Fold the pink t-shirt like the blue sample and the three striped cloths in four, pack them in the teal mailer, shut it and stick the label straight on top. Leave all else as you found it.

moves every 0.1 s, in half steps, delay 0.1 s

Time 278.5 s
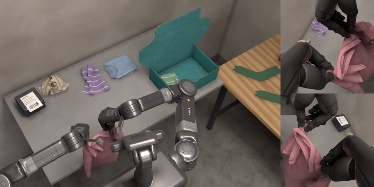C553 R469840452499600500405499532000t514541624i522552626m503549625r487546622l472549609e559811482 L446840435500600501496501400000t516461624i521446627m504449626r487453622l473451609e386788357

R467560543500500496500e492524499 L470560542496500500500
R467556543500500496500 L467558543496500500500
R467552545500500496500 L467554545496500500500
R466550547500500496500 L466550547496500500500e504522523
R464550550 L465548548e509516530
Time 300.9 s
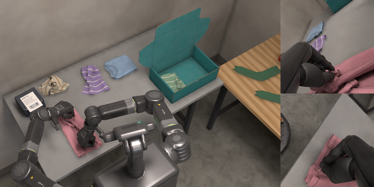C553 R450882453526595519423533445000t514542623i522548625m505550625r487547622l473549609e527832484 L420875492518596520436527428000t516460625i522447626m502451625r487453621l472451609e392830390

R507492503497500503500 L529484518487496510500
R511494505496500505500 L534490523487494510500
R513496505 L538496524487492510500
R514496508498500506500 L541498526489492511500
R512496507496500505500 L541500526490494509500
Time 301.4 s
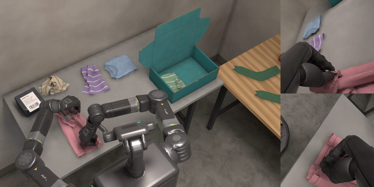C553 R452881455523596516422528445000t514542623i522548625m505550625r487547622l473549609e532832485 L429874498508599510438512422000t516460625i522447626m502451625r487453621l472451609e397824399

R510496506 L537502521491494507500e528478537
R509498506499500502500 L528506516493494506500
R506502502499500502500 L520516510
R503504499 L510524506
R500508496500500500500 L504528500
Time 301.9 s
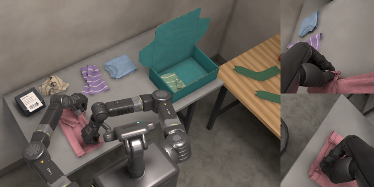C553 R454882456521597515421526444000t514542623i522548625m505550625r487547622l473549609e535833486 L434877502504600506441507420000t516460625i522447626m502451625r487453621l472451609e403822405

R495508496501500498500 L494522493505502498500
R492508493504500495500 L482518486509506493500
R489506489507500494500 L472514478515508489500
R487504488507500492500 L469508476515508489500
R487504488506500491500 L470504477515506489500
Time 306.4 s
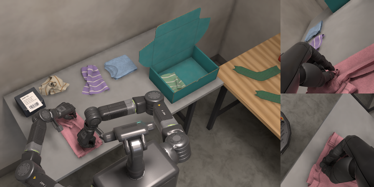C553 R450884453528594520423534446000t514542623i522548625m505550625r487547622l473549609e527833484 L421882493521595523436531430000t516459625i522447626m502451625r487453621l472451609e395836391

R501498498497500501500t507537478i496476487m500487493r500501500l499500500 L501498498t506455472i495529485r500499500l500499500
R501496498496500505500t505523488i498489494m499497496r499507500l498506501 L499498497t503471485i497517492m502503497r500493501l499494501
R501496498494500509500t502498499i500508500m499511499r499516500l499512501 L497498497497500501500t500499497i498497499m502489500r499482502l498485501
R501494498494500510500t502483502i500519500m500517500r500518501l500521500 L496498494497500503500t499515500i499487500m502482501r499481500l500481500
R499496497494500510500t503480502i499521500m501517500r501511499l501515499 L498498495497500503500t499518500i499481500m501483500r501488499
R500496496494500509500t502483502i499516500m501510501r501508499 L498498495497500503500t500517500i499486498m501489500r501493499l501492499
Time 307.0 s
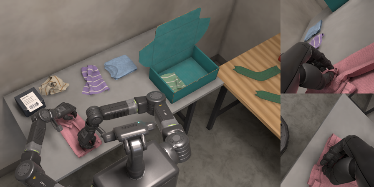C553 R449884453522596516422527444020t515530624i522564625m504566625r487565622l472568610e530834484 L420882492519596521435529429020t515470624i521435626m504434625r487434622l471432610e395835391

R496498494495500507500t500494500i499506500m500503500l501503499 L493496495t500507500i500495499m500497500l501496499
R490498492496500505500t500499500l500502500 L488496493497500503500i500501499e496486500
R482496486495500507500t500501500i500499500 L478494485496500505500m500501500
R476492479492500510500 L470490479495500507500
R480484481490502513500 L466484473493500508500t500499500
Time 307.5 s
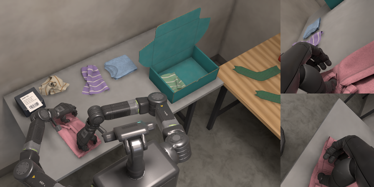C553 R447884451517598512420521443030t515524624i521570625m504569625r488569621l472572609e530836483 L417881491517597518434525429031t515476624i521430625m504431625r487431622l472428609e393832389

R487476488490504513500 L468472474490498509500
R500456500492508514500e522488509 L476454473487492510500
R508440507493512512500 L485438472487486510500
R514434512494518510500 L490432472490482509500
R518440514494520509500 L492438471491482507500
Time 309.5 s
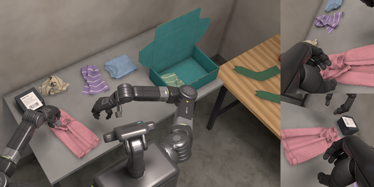C553 R463852475496600500400496508030t515524624i521569625m504569625r488569621l472572609e564825487 L406851465501600503475504403030t515476624i521431625m504431625r487431622l472428609e377806365

hold
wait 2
R491500501t500502500m500498500r500498500l500497500 L498500499502502501500t500498500i500501500m500502500r500503500l500503500
R478502506500496500500t500508500i500494500m500492500r500492500l500491500 L495504502504504500500t500492500i500507500m500508500r500505500l500509500
R457506515500492500500t500510500i500490500m500490500r500490500l500492500 L489512506510510497500t500490500i500510500m500510500r500505500l500505500
R439510523499488502500t499504500i500490500m500496500r500495500l500494500e446502506 L485518511515514495500t500496500i500509500m500505500r500506500l500505500
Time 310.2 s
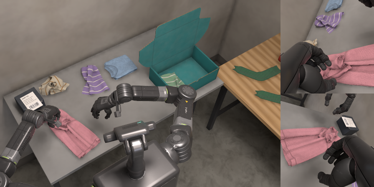C553 R459852477497600500400497505017t516531624i521564625m504562625r487562621l472564609e560825488 L405852466502600506472506404017t515469624i521437625m504438625r487435622l472435609e377807365

R415516532501486503500t499503500i500496500m500496500r500497500l500497500 L481528516517518494500t500497500i500504500m500504500r500506500l500504500
R400520539501482503500t500502499m500499500 L478532521520520493500t500497499m500501500
R393524540501480503500t502516495i500495498m500495499 L476536522521522491500t501485495i500505498m500505498
R393526540501480503500t500501500i500500501m501500500 L476536522523522490500t500499500i500499500m500501500
R398526538500482504500t501509497i500495499m500497499 L476536521523522490500t501493498i500504499m500502499
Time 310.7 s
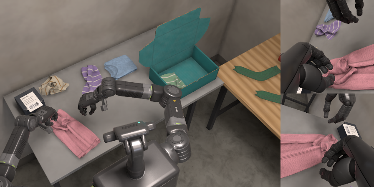C553 R436858486495600499401495490001t516541622i521557624m504558625r487559621l472562609e538827488 L400860472511597521457524413001t516459622i521443624m504443624r487441622l472439609e378818364

R406526535500484504500t499493503i500502501m500501501 L479536520519520490500t499506502i500498501m500498501
R416528531501486503500t500503500i500497499m500498500 L482536518516518492500t500498500i500501500m500501500e517546522
R424530527501486503500t501512496i500493498m500496499 L486536518514516493500t501490496i499505498m500503499
R436532526501488503500t500497501i500501501m500501500 L487536516513512495500t500503502i500499501m500499501
R444532520501492503500 L489534515510510496500t499507502m500498501
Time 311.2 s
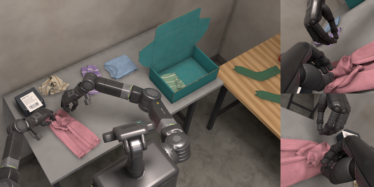C553 R417865493494600498402494479000t516544622i521554624m504555624r487559621l472561609e515827481 L396868477521593531448538423000t516456621i521445624m504444624r487441622l472439609e382830369

R459532516501494503500 L491534511506508496500
R468530511 L495532511503506497500
R479534509i500501500 L496532509
R485534505 L499530508
R490538503 L503528510
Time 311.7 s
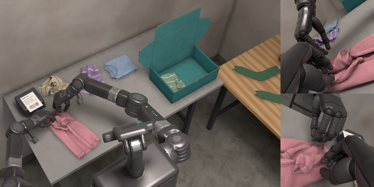C553 R407874497493600498403493475007t515536624i521558626m504558625r487559621l472561609e503828474 L394877480526591534446542427008t515465624i521442626m504442625r487441622l472439609e386836374

R490538503 L505528509
R493538501 L507528509
R496536500 L508526507
R498534499 L509522506
R501528498 L509516506
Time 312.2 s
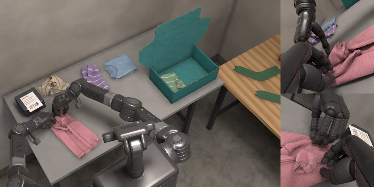C553 R404884498493600498403493475008t515536624i521559626m504558625r487559621l472561609e497829469 L395884482526591534446542427008t515465624i521442626m504442625r487441622l472439609e389839377

R503518499e489494491 L506510502
R503510499e491492496 L506506502
Re494492498
R504504500t500499500 Lt500501501
Rm500501501
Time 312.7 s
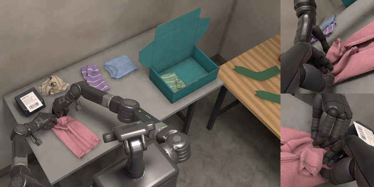C553 R404886498493600498403493475008t515535624i521558626m504558625r488559621l472561609e496828469 L395886482525591534446542427007t515463624i521442626m504442625r487441622l472439609e390840378

hold
Lt500503501
Rt499500500
R506502500
R507502503m500502501 Lt500504501
R510504506r500501501
R513502510
R519502512 Lt500505501
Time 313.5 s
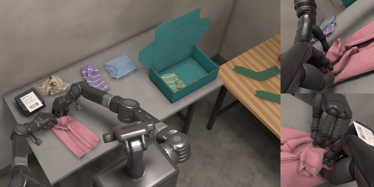C553 R404886498493600498403492475008t515535624i521559626m504559625r488559622l472561609e496828469 L395886483526591534446542427007t515463624i521442626m504442625r487441622l472439609e390840379

R520504515i500500499m500501501
R520504515t500499500r500499500
R520504515
R522504515 Lt500505501
R520504515i500502500m500499500r500499500l500498500
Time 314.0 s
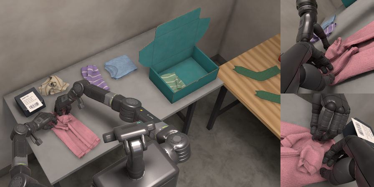C553 R408886502493600498403492475009t515536624i521559625m504560626r488559622l472561609e499829471 L395886483526591534446542427007t515464624i521442626m504442625r487441622l472439609e390840379

R518504514t501504499i500499500m500498499r500495500l500495500
R515504511t501510497i500496499m500496498 Lt500506501
R512502507t501514495i500493498m500495498
R509502504
Rt500507498
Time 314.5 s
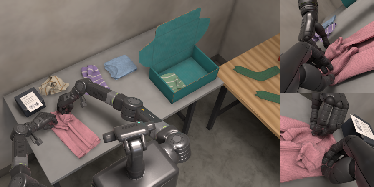C553 R410887504493600498403492475000t516543622i521557624m504557624r488555622l472557609e500829472 L395886483526591534446542427008t515465624i521442626m504442625r487441622l472439609e390840379

Rt500503499i499497499m500498499
Rt500499501i499499500m500499500l500499500
Rt500497501i499500500r500499499
Rt500496502m500500501
Rr500499500l500499500
Rt500496501i501501500r500499500
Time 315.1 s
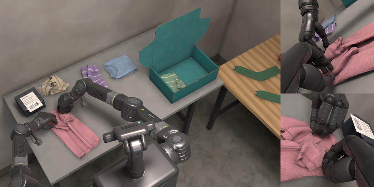C553 R410887504493600498403493475000t515542623i521557624m504556625r487554622l472555609e500829472 L395886483526591534446542427008t515465624i521442626m504442625r487441622l472439609e390840379

Ri501501501
R506498500t500496501i500502501m500501500r500501500l500501500 L501500498t501511502i500495500m500495500r500495500l501495500
R506494500t500489502i500509501m500509501r499509501l499509501e504492506 L501496498t501519501i500489500m500489500r500490500l500490500
R506486500t500479502i500517501m500516501r500515500l499516501 L502488496499498502500t501527500i500485500m500484500r500485500l500488501
R506472500500502500500t500478501i500518500m500516500r500518500l500519500 L500478494497496503500t500529499i500486500m500486500l500487500e485480489
R507460499t500483500i500513500m500516500 L499470493494494504500t500525498i500491500m500491500r500491500l500490500
R510450496500504500500t500492500i500506500r500510500l501510499 L499460493491492505500t500517498r500495500
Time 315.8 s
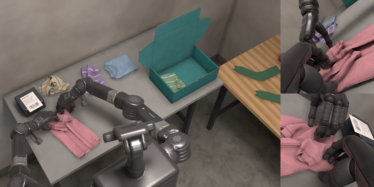C553 R410883504493600498403493476038t515520625i521574625m504572625r487571622l472573610e503827475 L395883483524591533446541426050t516489624i521425626m504425625r487426622l472424609e388837377

R515450491500506500500m500504500 L506452491491488505500t499500500
R521452487500508500500m500499500 L511452485491482507500t499488501
R530458480500510500500t500501500 L520458473488478508500t499486502
R543462468501514498500t500501500 L531460461488472508500t500490501
R557468456501516498500 L541464448487468505500
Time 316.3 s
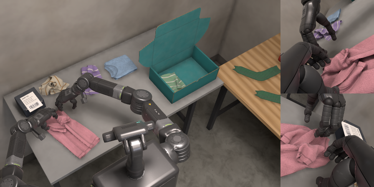C553 R415873501493600499402493482047t515516625i521578625m504578625r487578622l472580609e516825483 L396874478514595527455531416050t515487625i521423626m504422625r487422622l472420609e380826368

R564472448498516499500e583486534 L549468438488466504500
R566476445498516499500 L553474433486466503500
R567482441498516499500 L556478432486464503500e489472459
R567488437498516499500 L556486432487462501500
R565496436498516499500 L554494436487462501500
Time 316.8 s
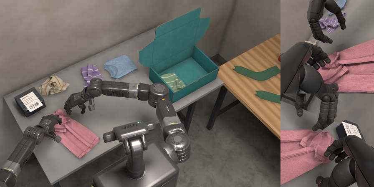C553 R431867487494600500400494498047t515516625i521578625m504578625r487578622l472580609e536822489 L409867461503598519484519403047t515484625i521423626m504422625r487422622l472420609e376816355

R562504437499516497500 L555502440487466499500
R562514437499516497500 L561512445489468500500
R562522437498516499500 L566522449489468500500
R561530434500514500500 L572530451489468500500
R558534437500514500500e537522494 L570532455490470498500
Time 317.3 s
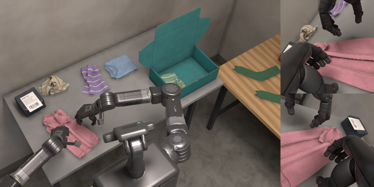C553 R446871471495600501401494511047t515516625i521578625m504578625r487578622l472580609e549826489 L423871447499600510512510401047t515484625i521423626m504422625r487422622l472420609e377822356

R549532444500512500500 L561530462492476499500
R540526456498510499500 L551526471494482500500e512526535
R525520469 L534520479496488498500e509518525
R516512481 L523514486498492499500
R508504490500502500500
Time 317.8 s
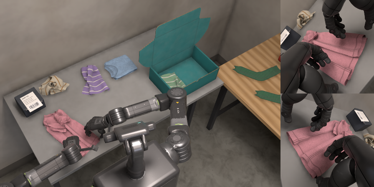C553 R455877461495600501402495518047t515516625i521578625m504578625r487578622l472580609e554830487 L434877440499600506526506404047t515484625i521423626m504422625r487422622l472420609e379828363

hold
R501498498
hold
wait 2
R499504497 L503504499
R498510499500498500500 L503510499
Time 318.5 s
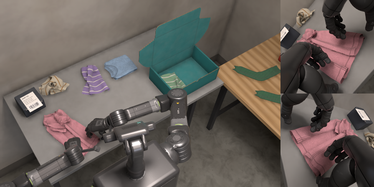C553 R455878461494600501402494519047t515516625i521578625m504578625r487578622l472580609e554831487 L435878440499600505527505404047t515484625i521423626m504422625r487422622l472420609e380828363

R498522499 L504522500500498500500
R496532500500496500500 L504532500500496500500
R494538500 L507538499500496500500
R493536501500496500500 L504536500500496500500
R497528501 L504526500
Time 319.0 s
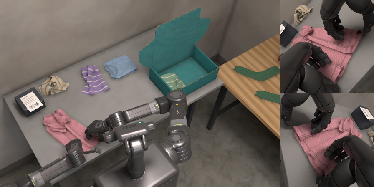C553 R454885461495600500401495516047t515516625i521578625m504578625r487578622l472580609e554835486 L435885440499600505529505404047t515484625i521423626m504422625r487422622l472420609e381833364

R497518501502498501500 L504518500
hold
L501506498
hold
Ri500499500m500501500
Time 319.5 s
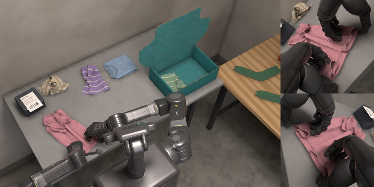C553 R453887461495600501401495515047t515515625i521578625m504577625r487578622l472580609e553835486 L436887440499600505529505405047t514484625i521422626m504422625r487422622l472420609e382835364

Lt502500500
Rt500505500i500495500m500495500r500494500l500496500 Lt501495500i500506500m500505500r500505500l500504500
Ri500495500m500495500
Ri500495500m500495500r500494500l500496500 Li500506500m500505500r500505500l500504500
Rt500506500i500495500m500495500r500494500l500496500 Lt501494500i500506500m500505500r500506500l500505500
Ri500495500r500494500l500495500 Li500506500m500505500r500506500
Rt500506500i500494500m500495500r500494500l500495500 Lt501494500i500507500m500505500r500506500l501505500
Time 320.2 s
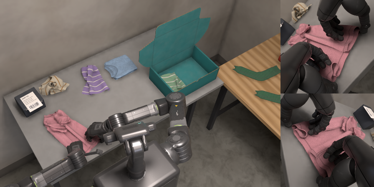C553 R453887461495600501401494515039t515517625i521571626m504571625r487569622l472574609e553835486 L436887440499600505529505405037t514481625i521430626m504429625r487430622l472426609e382835364

Rt500507500i500494500m500495500r500494500l500495500 Lt501494499i500507499m500505500r500506500l501505500
Rt500507499i500494499m500495500r500494500l500495500 Lt501493499i500508499m500505500r500506500l500505500
Rt500507499i500493499m500495500r500494500l500495500 Lt500494500i500507500m500505500r500506500l500505500
Rt500507500i500494500m500495500r500494500l500494500 Lt500496500i500506500m500505500r500506500l500505500
Rt500505500m500495500r500494499l500494500 Lt500496500i500507499m500505500r500506500l500506500
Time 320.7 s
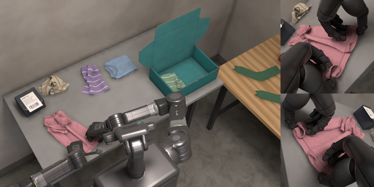C553 R453887461494600501401494515024t515525624i521564625m504564625r487560622l472566609e553836486 L436887441498600506529506405022t515473624i521437626m504436625r487439622l472434609e382835364

R504506500t500505500i500495500m500495500r500494499l500494500 Lt500495500i500509499m500505500r500506500l500506500
R504506500499500497500t500506500i500493500m500495500r500494500l500494500 Lm500505500r500506500l500506500
Ri500493499m500495500r500495500l500494500 Lt500495500i499502499m500505500r500506500l500506500
Rt500506500i499492499m500495500r500495500l500494500 Lt500495500m500505500r500506499l500506500
Rt500506500i499491499m500494500r500496500l501494500 Lt500495500m500505500r500505499l500506500
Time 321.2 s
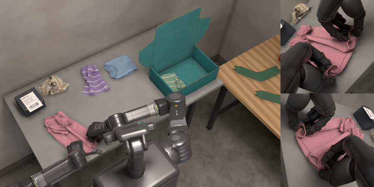C553 R452887461494600501401494515010t515533625i522558626m504558626r487551622l472556610e553835486 L436887441498600506529506405010t515467624i521442626m504443625r487449622l472443610e382835364

Rt500506500m500494500l501494500 Lt500495500m500503500l500506500
R506508500t500507499i500492498m500494499 Lt500494500m500500499l501505500
Rt499508499i500492498m500499499 Lt500494500m500499500
Ri500496499m500498499 Lt500493500
Rt501521492i498488495m500494497 Lt500492499
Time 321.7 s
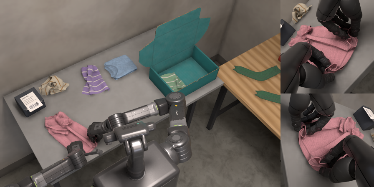C553 R453887461494600501401494515002t516537626i522553627m504555626r487547622l473549610e553835486 L436887440498600506529506405003t515461625i521441625m504443625r487453621l473451610e382835364

Rt504537481i497478490m500488495 Lt500492499
Rt507547470i497470485m501484492 Lt502481492i500510497m500505498r500496500l500495500
L499506497t504465481i499519492m501510495
Lt507452470i498528487m501516493r500499500l500498500
Rt506547470m503485493
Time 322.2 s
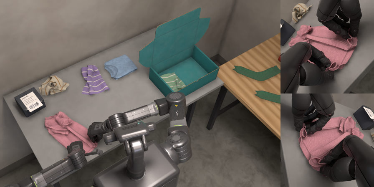C553 R453887461494600501401494515000t516539625i521553626m502553625r487547622l473549610e553835486 L436887440498600506529506405000t516457625i521441626m505443625r487449621l473447610e382835364

Rt506548470i496470484
hold
hold
Rm499484492
hold
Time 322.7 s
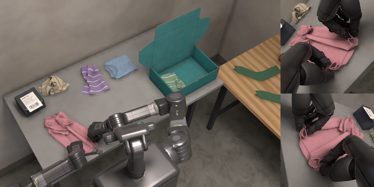C553 R453887461494600501401494515000t517539625i522552626m505553626r487547622l473549610e553835486 L436887440498600506529506405000t516457625i522441626m505443626r487451621l473448610e382835364

hold
Rt506548470
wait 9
R504504502 L499502497
R502500501500500500500 L499498497
R501490503502500501500 L498488499501498503500
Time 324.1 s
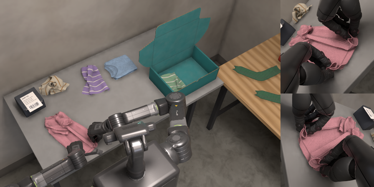C553 R453887461494600501401494514000t516539625i522552626m502552626r487547622l473549610e553835486 L436887440498600505529506405000t516457625i522441626m505443626r487451621l473448610e382835364

R501478503504500502500 L497474501
R498462504503502503500t506548470 L497460503503500503500e494476509
R494452504 L494452504
R491446505e491466511 L491448505501500503500
R490444509 L491444507500500500500
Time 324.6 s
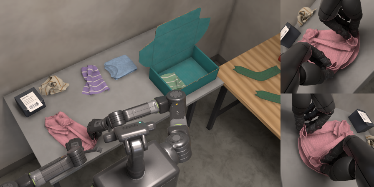C553 R452878463492600502401492515000t516542624i522553627m503548624r487547622l473549610e553831487 L434878441496600507530508405000t516457625i522441626m505444626r487451621l473448610e381830365

R487444510499500497500 L487444510498500499500
R485444511 L484444513497500497500
R481446514497500497500 L481448514497500497500
R481448516497498497500 L481448516497500497500
R478452517496500494500 L478452517497500497500
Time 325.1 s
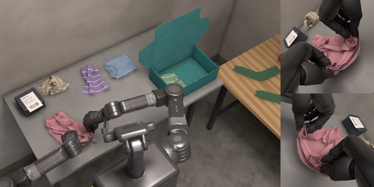C553 R447864466495600500401495515000t516542624i522554627m503548624r487547622l473549610e548823489 L430864445499600505530505405000t516457625i522441626m505444626r487451621l473448610e379822366

R475456520496500494500 L475456520496500494500
R471460523496500494500 L471460523494500493500e494468500
R472464525496500494500 L470464525494500493500e495470502
R474470522495500496500 L473470524496500494500
R477476519495500496500 L478478517496500494500
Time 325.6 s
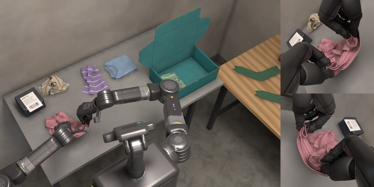C553 R441856472500600496401500515000t516542624i522554627m503548624r487547622l473549610e541818490 L423856451504600501530499405000t516457625i522441626m505444626r487451621l473448610e378815366

R484484513 L484482513
R491488507499500497500 L491488507
hold
hold
hold
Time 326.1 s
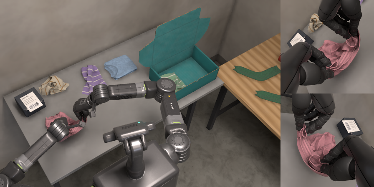C553 R439854474502600495401502515000t516542624i522554627m503548624r487547622l473549610e538816490 L421854452505600500530498405000t516456625i522441626m505444626r487451621l473448610e378814366

hold
hold
hold
L503500499
hold
hold
hold
L501498498
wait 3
R506498496 L506498496
R512498492 L513498490
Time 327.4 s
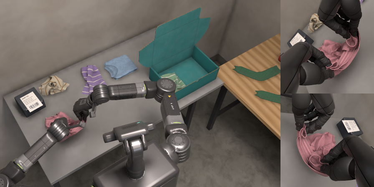C553 R439854473502600495401502515000t516542624i522554627m503548624r487547622l473549610e538816490 L422854452505600500530498405000t516456625i522441626m505444626r487451621l473448610e378814366

R522500483501500503500 L522500483
R530500475 L530500475501500503500
R536500469503500503500e527494502 L535500471
R538498470e527492502 L539498468503500503500
R535498471e527498502 L536500469
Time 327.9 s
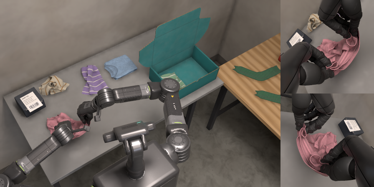C553 R445855468500600497401500515000t516542624i522554627m503548624r487547622l473549610e544816491 L428855446504600501530500405000t516456625i522441626m505444626r487451621l473448610e378815367

R530500473 L530500473
R524500479500500500500 L523500481
R517498485 L516498487499500502500
L510498491
L503496497500500500500
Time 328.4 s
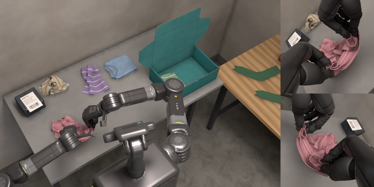C553 R450855464499600497401500515000t516542624i522554627m503548624r487547622l473549610e548817491 L433855442502600501530501405000t516456625i522441626m505444626r487451621l473448610e378816368

R493494506498500499500 L493494506499500497500
R481492514497500497500 L481492514497500497500
R470488525495500496500 L471490523495500496500
R465488529496500494500 L462488530494500493500
R461490532494500493500 L459490533495500491500e498488495
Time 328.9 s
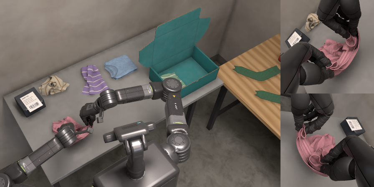C553 R446853468502600494401503515000t516542624i522554627m503548624r487547622l473549610e543815491 L428854446506600498530497405000t516456625i522441626m505444626r487451621l473448610e378815367

R459494531494500493500 L459492533495500491500
R459498533494500493500 L461498532494500493500
R460502534496500494500 L461502532494500493500
R460508535494500493500 L460508534494500493500
R460514534494500493500 L458514535494500493500
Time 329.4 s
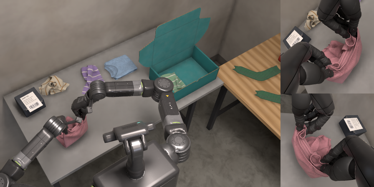C553 R435854477509599488402511514000t516542624i522554627m503548624r487547622l473549610e533815490 L417854455513599492529489405000t516455625i522441626m505445625r487451621l473448610e378814368

R460518534493500491500 L460518535495500491500
R461522532495500491500 L460522534495500491500
R464524531494500493500 L464524531493500491500
R467526528494500493500 L467526528494500493500
R472530527494500493500 L472530527494500493500
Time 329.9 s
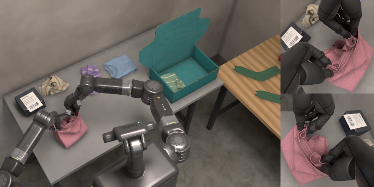C553 R426860484515597483403518513000t516542624i522554627m503548624r487547622l473549610e520816486 L409860463519597487528482406000t516455625i522441626m505445625r487451621l473448610e380817372

R474532526494500493500e452502480 L475534524494500493500
R478532521496502494500 L479532520494500493500
R482526517496502494500 L484526517495500496500
R490518509 L489518511497500497500
R495510507 L495510507
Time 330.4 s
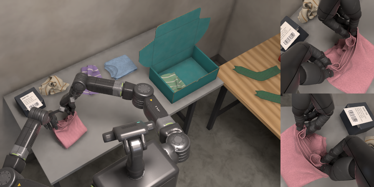C553 R421867489521595478404524513000t516542624i522554627m503548624r487547622l473549610e511818482 L404868468525595482527476407000t516455625i522441626m505445625r487451621l473448610e382820376

R501504503500500500500
R502500501
L503498499
hold
hold
R502502501 L499502502
